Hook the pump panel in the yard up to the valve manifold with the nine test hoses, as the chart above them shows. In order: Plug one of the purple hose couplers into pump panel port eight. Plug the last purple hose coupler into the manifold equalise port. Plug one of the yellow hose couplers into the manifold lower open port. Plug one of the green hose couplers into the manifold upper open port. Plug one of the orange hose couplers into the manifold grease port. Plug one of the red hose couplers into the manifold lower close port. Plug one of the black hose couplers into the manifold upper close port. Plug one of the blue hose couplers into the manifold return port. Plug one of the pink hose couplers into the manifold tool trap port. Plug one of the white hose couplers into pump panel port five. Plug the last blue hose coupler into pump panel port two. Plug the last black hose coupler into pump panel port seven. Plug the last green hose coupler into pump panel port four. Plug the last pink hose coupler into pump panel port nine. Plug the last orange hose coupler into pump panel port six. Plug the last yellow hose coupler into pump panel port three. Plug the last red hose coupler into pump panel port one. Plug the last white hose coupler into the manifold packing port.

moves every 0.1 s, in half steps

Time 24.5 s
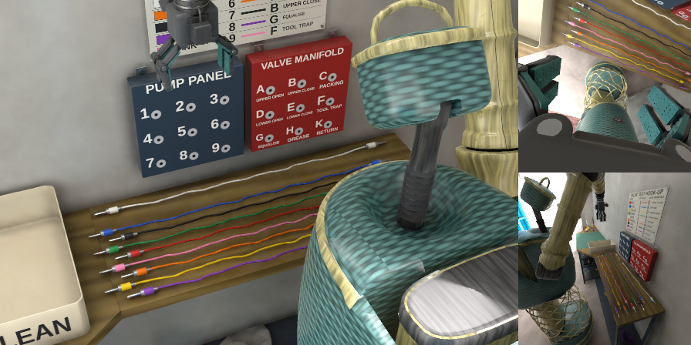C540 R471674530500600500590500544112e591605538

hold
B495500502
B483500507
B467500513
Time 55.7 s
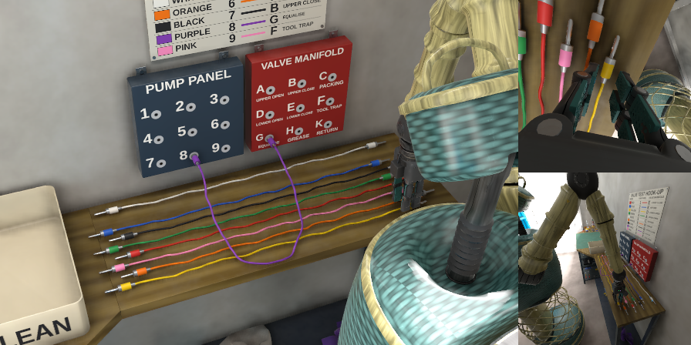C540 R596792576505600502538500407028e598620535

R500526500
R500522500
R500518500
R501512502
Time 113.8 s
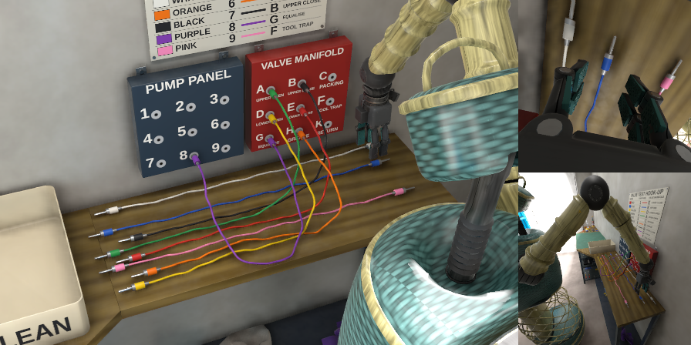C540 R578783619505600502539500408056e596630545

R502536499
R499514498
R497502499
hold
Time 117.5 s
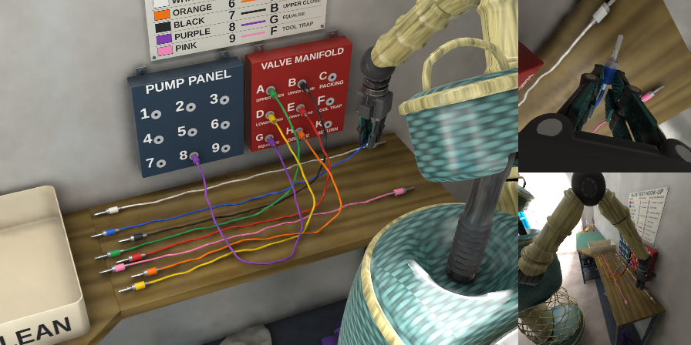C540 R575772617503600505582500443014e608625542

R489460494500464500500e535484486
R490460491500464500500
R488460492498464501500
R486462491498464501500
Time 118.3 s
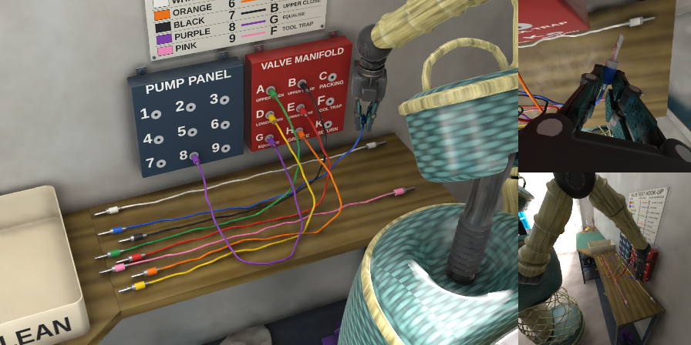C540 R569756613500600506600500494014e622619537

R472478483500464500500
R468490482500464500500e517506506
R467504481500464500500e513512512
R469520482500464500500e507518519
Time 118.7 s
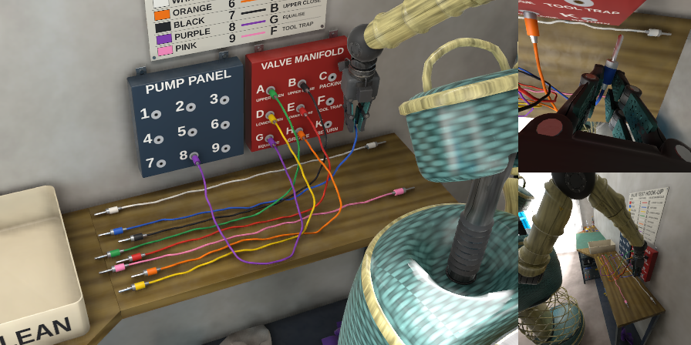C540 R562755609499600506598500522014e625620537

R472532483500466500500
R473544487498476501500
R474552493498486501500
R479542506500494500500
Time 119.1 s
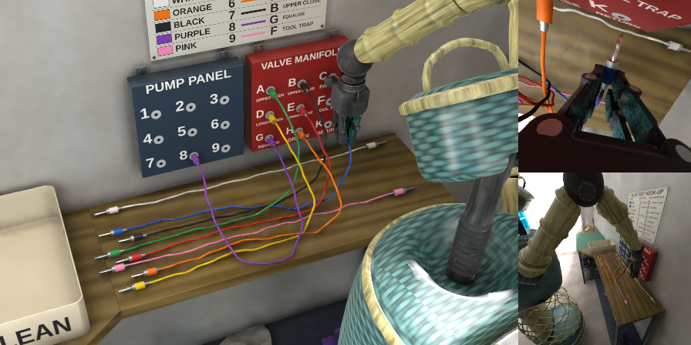C540 R557765607498600504593500537014e623625543

R484522515
R492506512
R497500503
hold
hold
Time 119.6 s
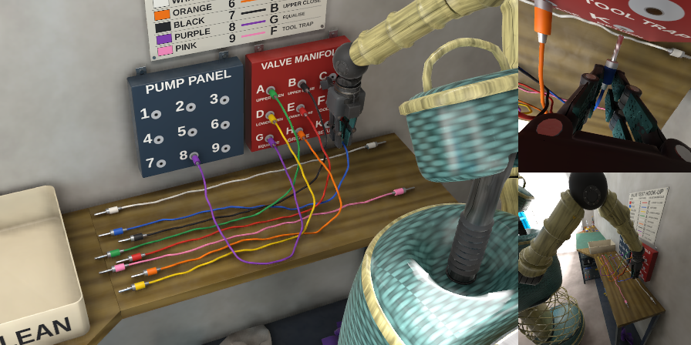C540 R555767609498600505593500537014e620627545

R499500503
R498500507
R495500510
R494498513
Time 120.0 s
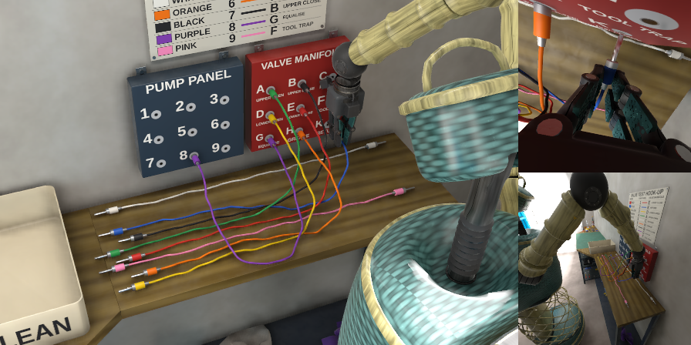C540 R555767610498600505593500537014e620628546

R492498514
R493498516
R493500516508500503500
R494500513515500505500
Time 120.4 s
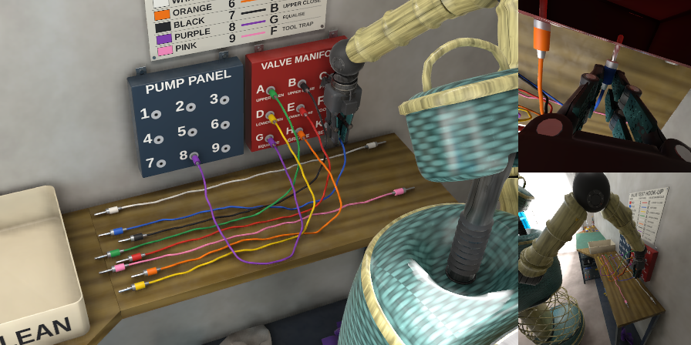C540 R553767613498600506593500537014e619629547

R494500517523500508500
R491498521526500511500
R487498528523500510500e476484483
R486496531518500508500e479490489
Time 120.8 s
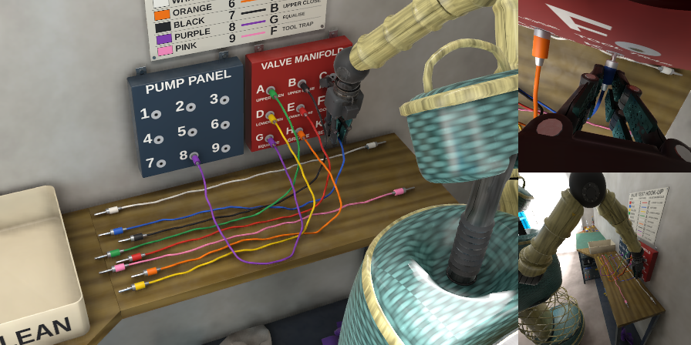C540 R552768615493598519593500537014e615626544

R485496534513500506500e483496496
R487494528e487500501
R489494526e489500500
Re492498497
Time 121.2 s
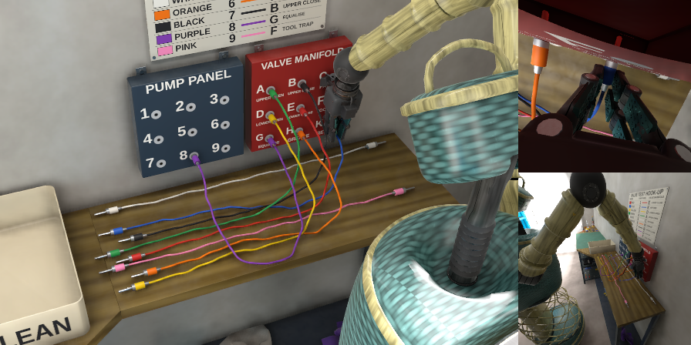C540 R552768617492598521593500537014e614627544

R493494516507500502500
R496494506504500500500
R499494503503500501500
R498494501
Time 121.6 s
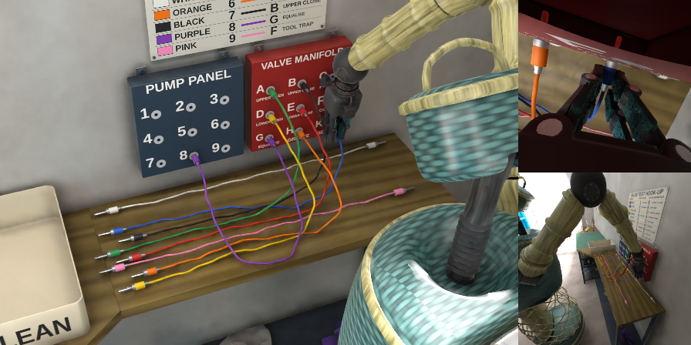C540 R552768617492598520593500537014e614626544

hold
hold
R498494501503500501540
R498494501503500501540
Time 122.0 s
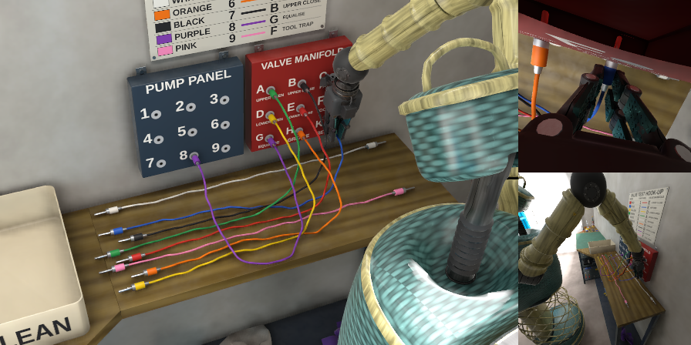C540 R552768617492598520593500537016e614626544

R499496498503500501540
R499500498
hold
hold
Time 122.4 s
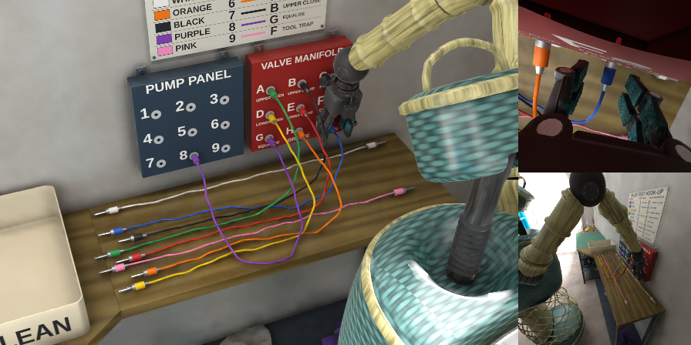C540 R552768617492597521593500537056e614625543

R505490492500502500500
R514474480500506500500
R521464471497516499500
R524468467497528499500
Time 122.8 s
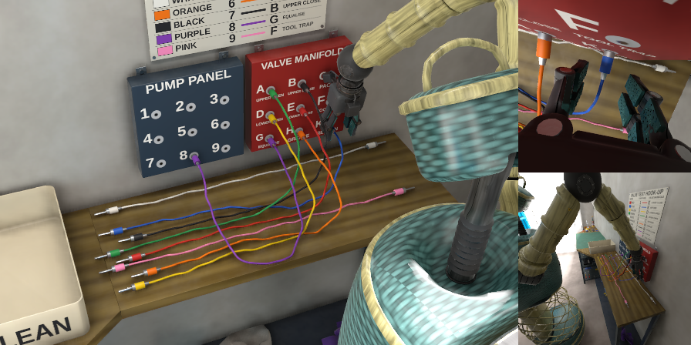C540 R554763614493597521595500532056e615621539

R527478470497534499500e486468465
R530488471495536498500e486476469
R533492474496538500500
R535496474496538500500
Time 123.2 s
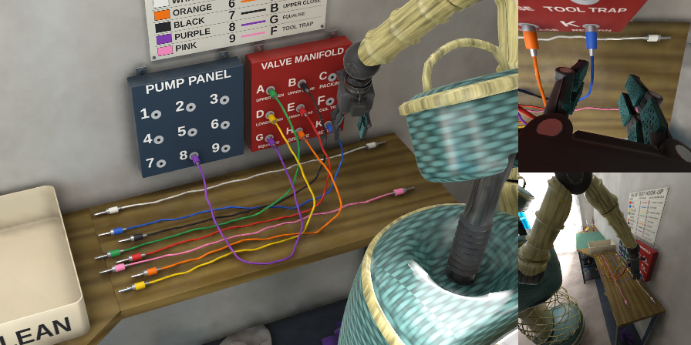C540 R561760608499598520600500505056e611615531

R532496473496538500500
R532502473494536500500
R534506476496536500500
R534510478496538500500
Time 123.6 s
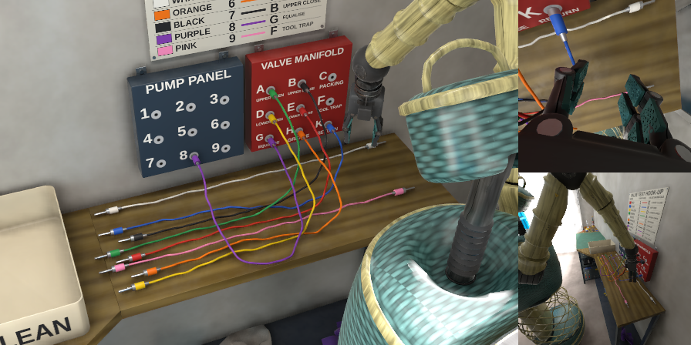C540 R568761602503599516597501478056e607612526

R534510476496538500500
R533512479496536501500e492496497
R535516480496538501500e496498500
R533520481496538501500e491502499
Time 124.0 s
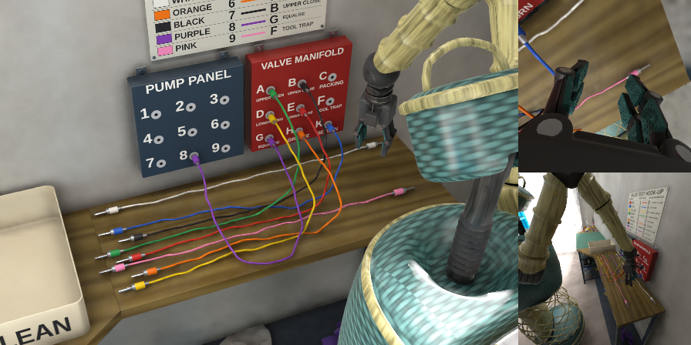C540 R576763597506599512587500451056e605611525

R530520482496536501500e487504501
R527520481496536501500
R530524482496536501500
R528528485497538503500
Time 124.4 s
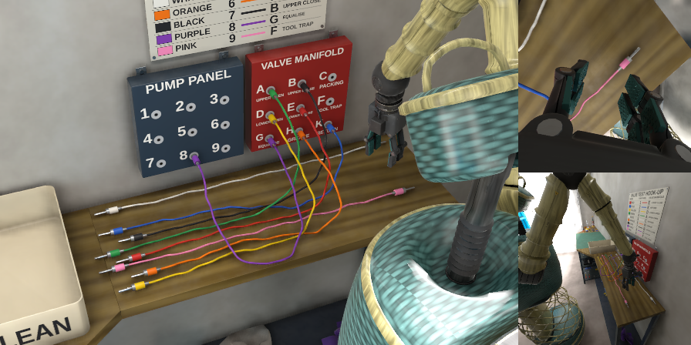C540 R582768593507599507570500429056e602612525

R525530486497538503500
R523532487497536503500
R521536488497536503500
R522544490499536503500
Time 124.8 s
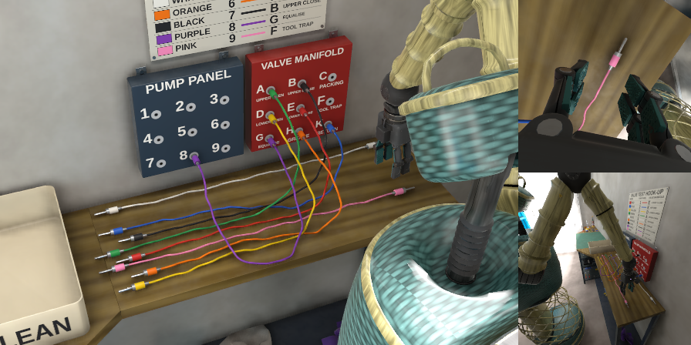C540 R587776591506600503548500412056e600615529

R516550492499528503500
R509550495499514503500
R506538498
R504518499
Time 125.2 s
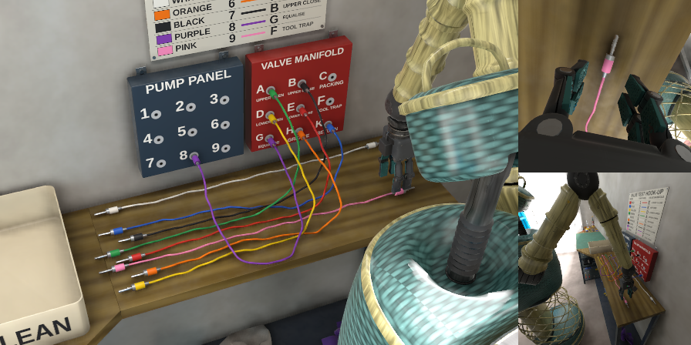C540 R590786590505600502535500406056e599620536

R499502498502500499500
hold
hold
R501512502500500500473
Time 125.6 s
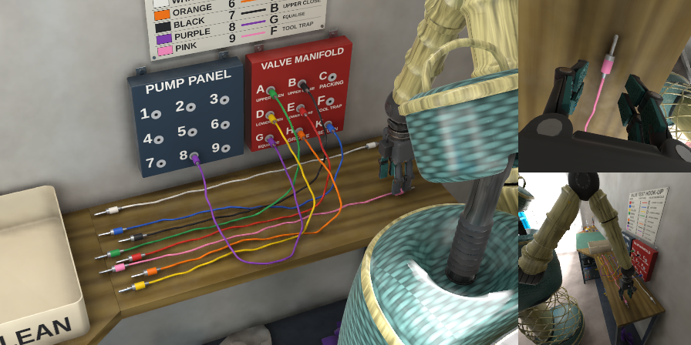C540 R590786589505600502535500406056e598621536

R503526501
R502532499
R502530499e502520523
R500524500
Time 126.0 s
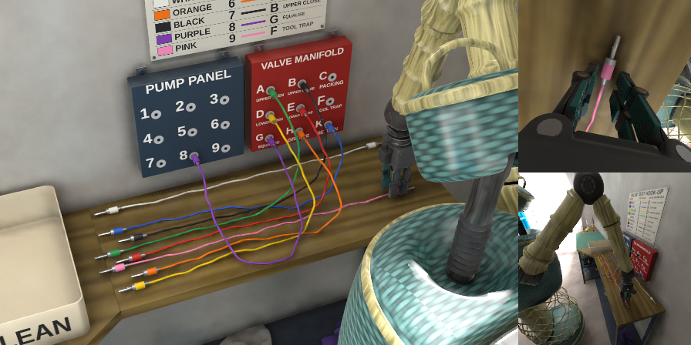C540 R590792590505600502535500406029e597625540

R502522499
R500518500
R500512500
R499506498
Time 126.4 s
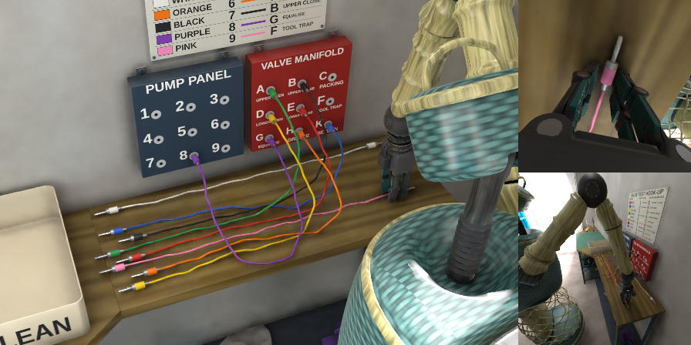C540 R591796590505600502535500406029e597627543

hold
hold
R499502498500500500472
hold
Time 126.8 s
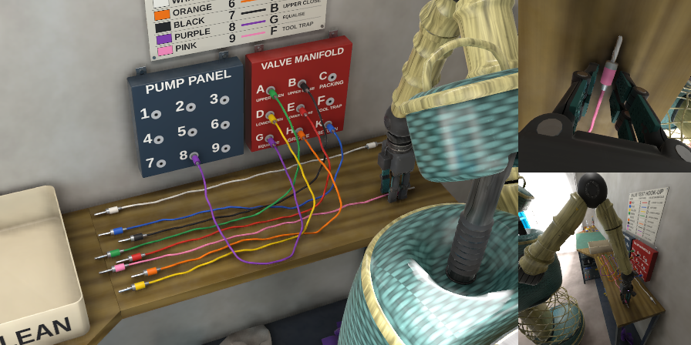C540 R591796590505600502535500406027e597628543

hold
hold
hold
hold
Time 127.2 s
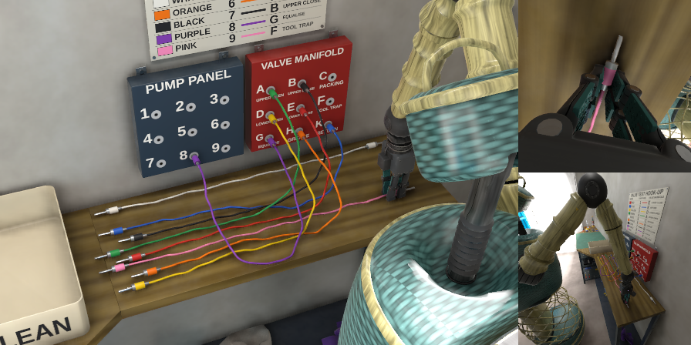C540 R591796590505600502535500406014e597628543

R496478501500498500500
R493454505500494500500
R491442505500482500500
R490444508499470498500
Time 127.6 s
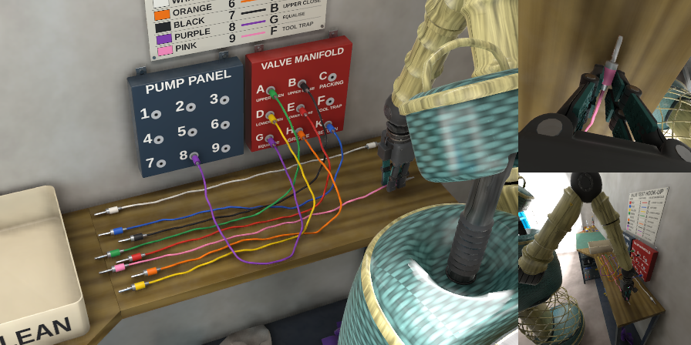C540 R589787591505600503544501410014e599623538

R487452511499464498500
R485456512498462501500
R487456511498462501500
R488458513500464500500e540484487
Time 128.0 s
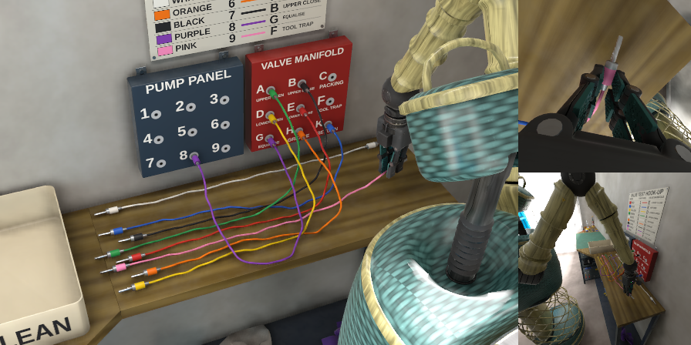C540 R587777593504600503567500426014e605617533

R484460515500464500500
R482458515500462500500
R482458515500462500500
R480460516500462500500
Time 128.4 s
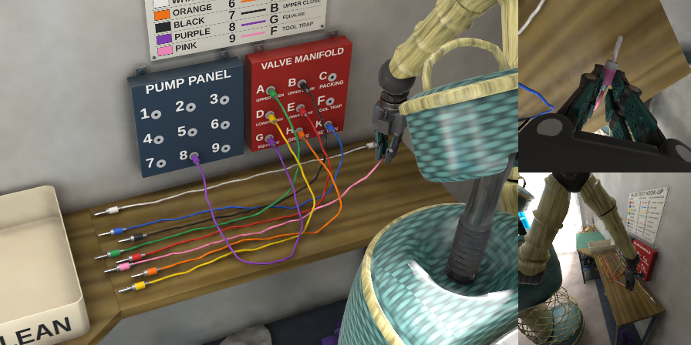C540 R583769597503600504585500448014e613614531

R480462516500464500500
R480462516500464500500
R479462517500462500500
R476462516500462500500e544502502
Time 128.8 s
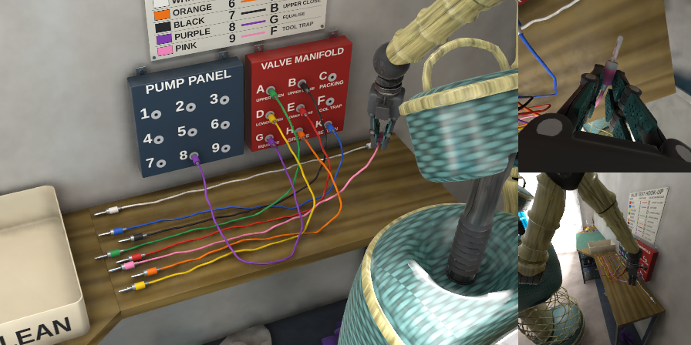C540 R578760600502600505596499474014e621613530

R476464516500462500500e543506505
R476464516501462502500
R473464514501464502500
R472464515500464500500
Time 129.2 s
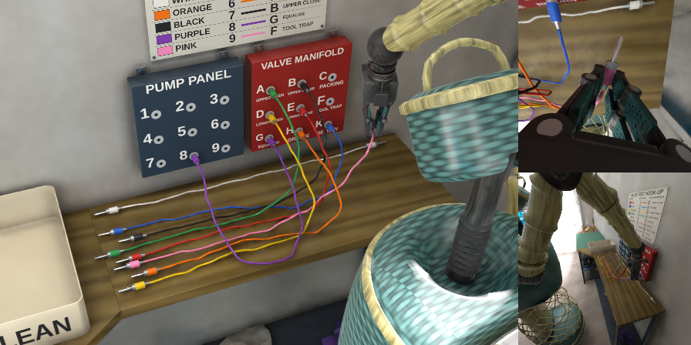C540 R573753604500600506600500501014e629615530

R469466514500462500500
R468470512500462500500
R464472512500464500500
R454476509498466501500
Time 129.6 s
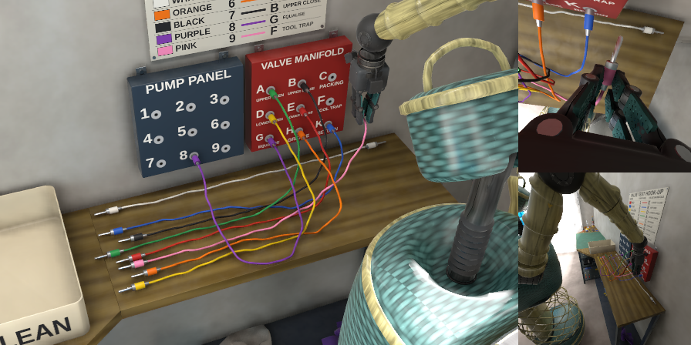C540 R566746607499600505596500529014e633617532

R445492502500476500500e488516520
R443512496500488500500
R457518506
R474512516
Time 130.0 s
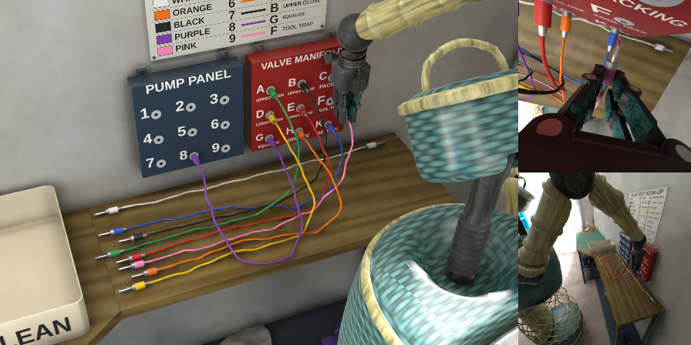C540 R555748608499600505593499537014e627620537

R490508512
hold
hold
hold
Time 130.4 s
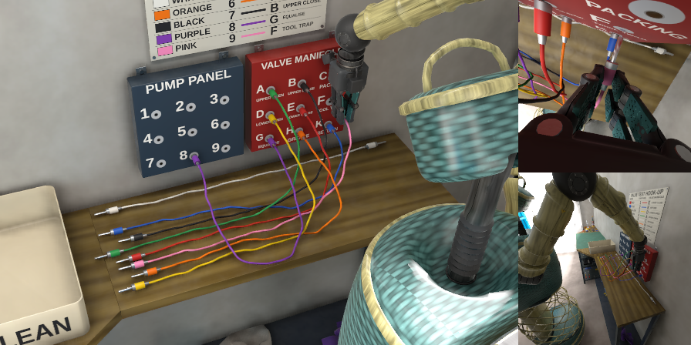C540 R555749609498600505593500537014e626621538

hold
R499500503
R497498508
R494498511
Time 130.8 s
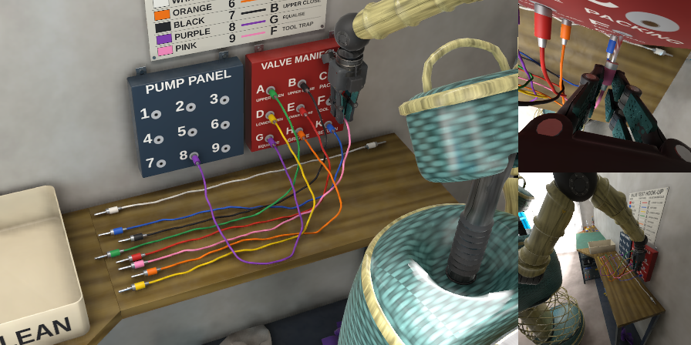C540 R554748610498600505593500537014e626621539

R494500513
R494500513
R493498516
R492500514508498503500
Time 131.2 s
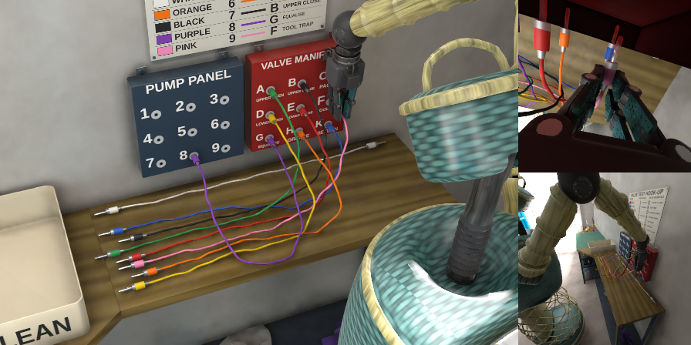C540 R553749613498600505593500537014e625623540

R492502514515498505500
R492500518521500509500
R489500521525500510500
R486498531525500510500
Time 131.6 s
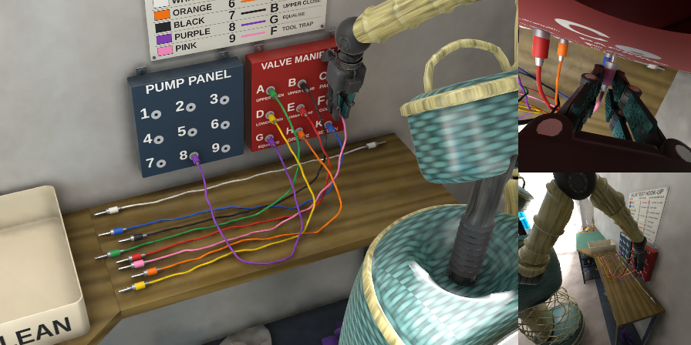C540 R553750615494598517593499537014e623620538

R485498534518500508500
R484498536513500506500e494500502
R486496531e495502504
hold
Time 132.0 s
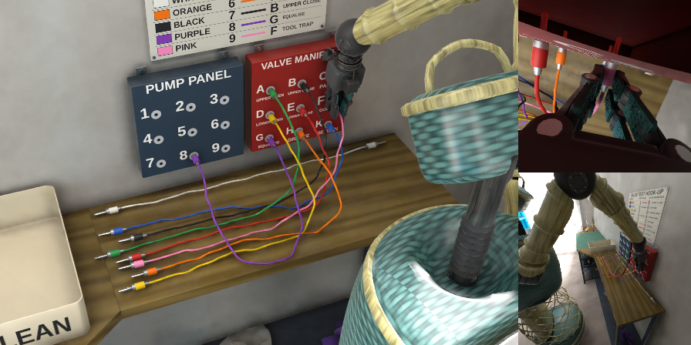C540 R552750617492598521593500537014e622620538

hold
R491496516505500502500
R495496508
R497496503503500503500
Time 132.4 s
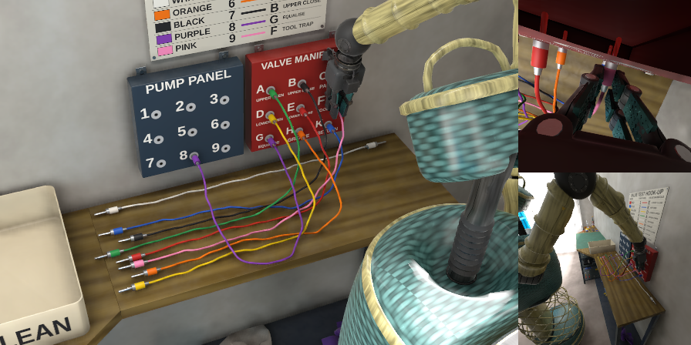C540 R552750617492598520593500537014e622620537

R496496501
R496496501503500501500
hold
hold
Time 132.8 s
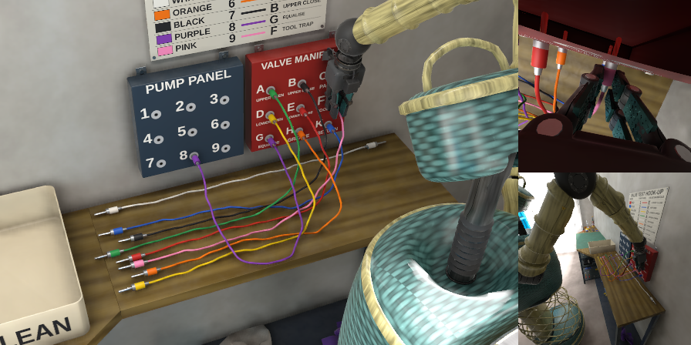C540 R552750617492598520593500537014e622620537

R498496501503498501540
R498496501503498501540
R498496501503500501539
hold
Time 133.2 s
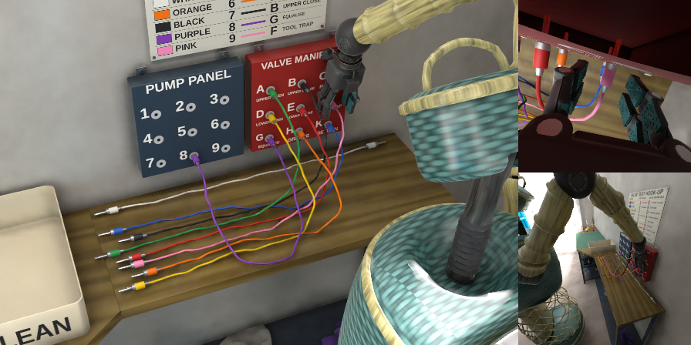C540 R551749618492597521593500537056e622619537

hold
hold
R499490498
R500470494
R497442486
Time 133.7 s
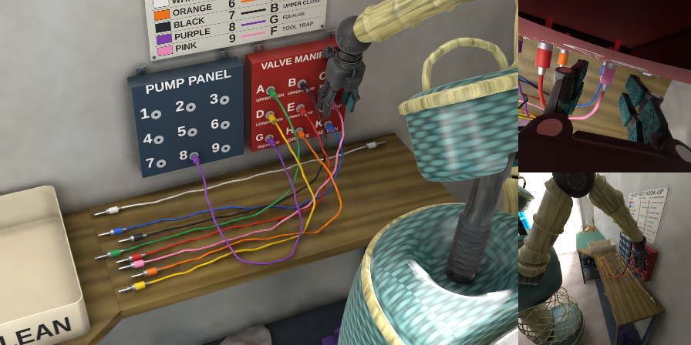C540 R551747617492597522593500537056e623618535

R489418476499496498500
R476408466499492498500e524472463
R463410459497488497500
R452420452497484497500
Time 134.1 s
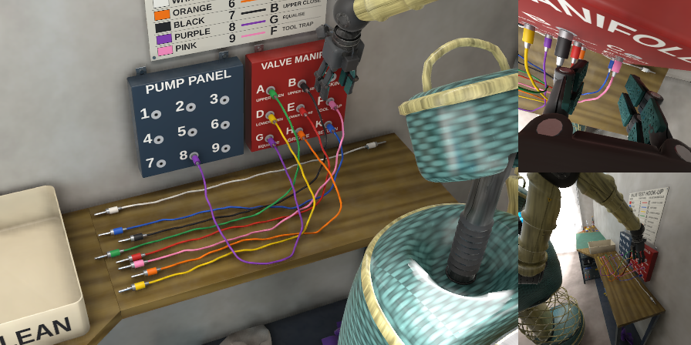C540 R547728610492598520591499542056e627612527

R438430449497478497500
R425442445498476494500
R418456444498476494500e470492490
R411468442497476497500e464498497
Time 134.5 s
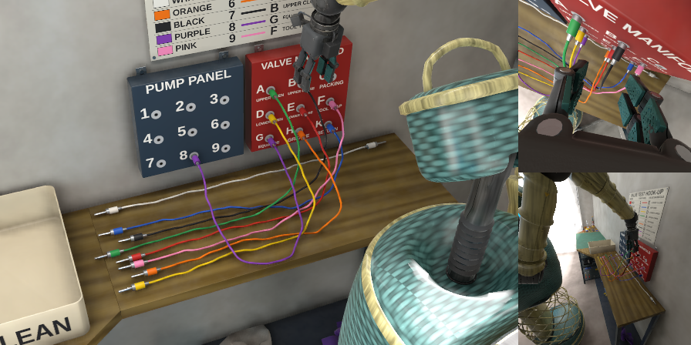C540 R531715599492598518582497557056e623608522

R410478445497478497500e454500498
R407486448499478496500e445502502
R403492449498476494500e438506505
R402500450498476494500e434510506
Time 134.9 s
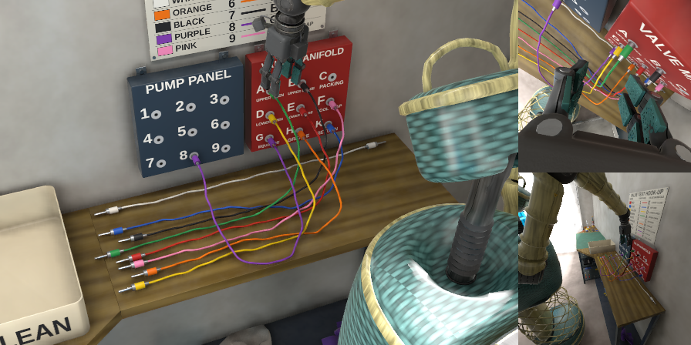C540 R511712587493599515571495570056e611609522

R400506453499476496500e430512508
R402512456499478496500e428516508
R401516459499478496500e424520510
R399522462499476498500e423526510
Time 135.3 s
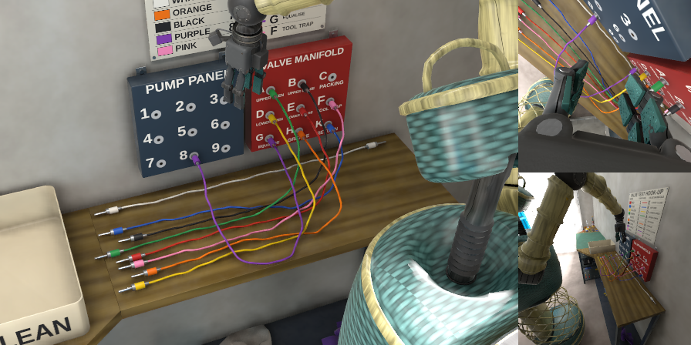C540 R490714578494599512558493581056e595612524

R402526463501476497500e422528509
R403532465500478496500e417534508
R402536467500478496500e416540509
R403542471501476497500
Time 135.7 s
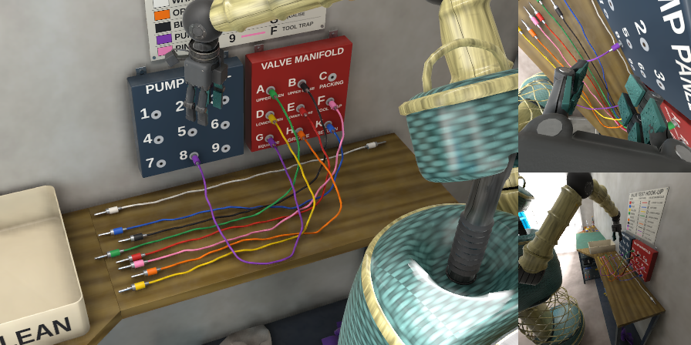C540 R468721570496599512543491590056e576619526

R406546474501476497500
R408552478501478497500
R409556481501478497500
R413562484501476497500
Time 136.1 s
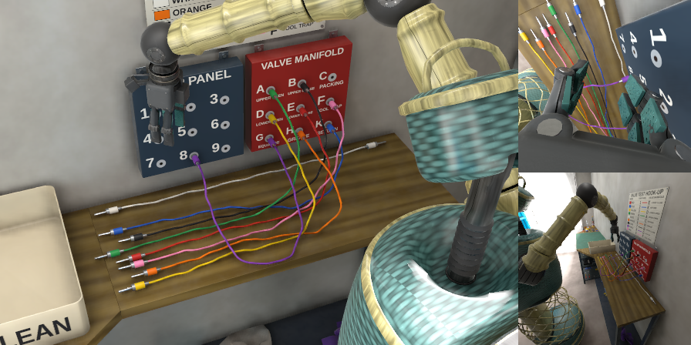C540 R448732565497599511526490596056e558631527

R417568489503476497500
R422574492503478497500e424576508
R426580496503478497500e429580510
R432586502503478497500e434582506
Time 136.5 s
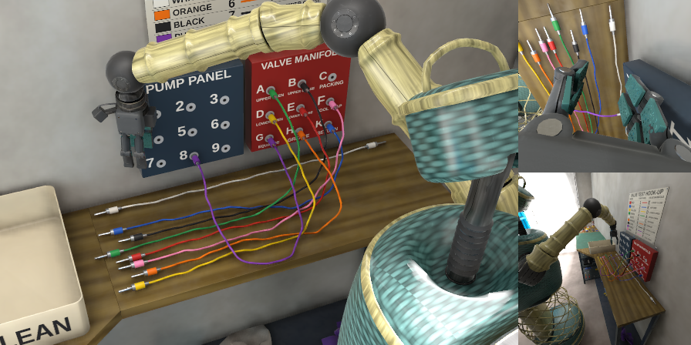C540 R431747563498599512509488599056e541647528

R438590507504478499500e438584505
R448594509504482499500e446586504
R456598515502486499500
R466594517
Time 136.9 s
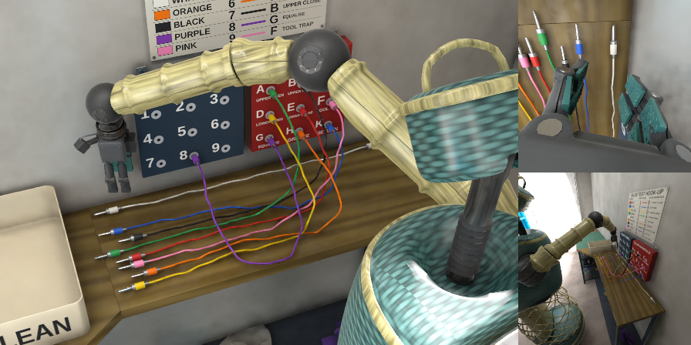C540 R419768565499599513495487599056e528667529

R475586518503498501500
R485574517
R493558516
R496536512
